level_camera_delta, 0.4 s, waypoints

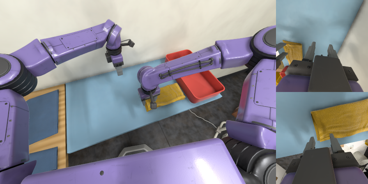R 60 539 280, 9 100 3, 94 -9 34, 52. L -107 459 430, 0 100 0, -34 0 94, 44. Base. Head -10 58. Camera 1381, 0 85 53, 100 0 0

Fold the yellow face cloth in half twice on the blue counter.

R499548500500500500500 L500500500 B500500500
